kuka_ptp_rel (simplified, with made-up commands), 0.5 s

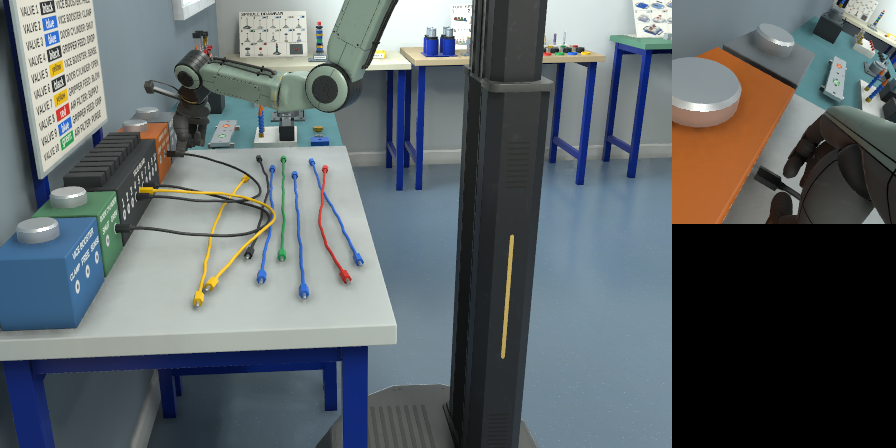R joints 25 17 83 -26 -76 69, 597 -316 895, 19 7 -98, 2 -100 -7, 9, tips 22 37 129, 23 76 130, 8 52 89, -13 49 78. Torso joints 768. Base. Camera 275 1443 1357, -3 -94 -35, -100 4 -1

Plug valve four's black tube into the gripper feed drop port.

PTP_REL {A1 0.03, A2 -0.16, A3 0.24, A4 -0.08, A5 -0.20, A6 0.25}
GRIP(2.7)
SET_thumb({thumb_x 0.1, thumb_y 3.9, thumb_z 0.0})
SET_index({index_x 1.3, index_y -5.0, index_z 0.2})
SET_ring({ring_x 0.4, ring_y -0.1, ring_z 1.0})
